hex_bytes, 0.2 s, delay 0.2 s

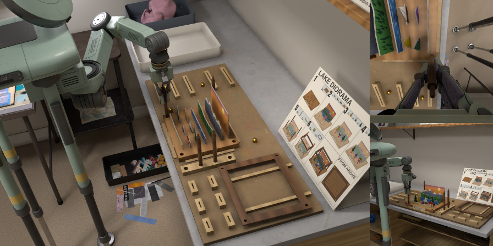R -168 989 1385, -1 100 0, -97 -1 -26, 11. Base. Camera 1126, -6 63 77, 100 9 0

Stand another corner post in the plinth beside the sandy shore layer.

80180284F800800800FFA800800800
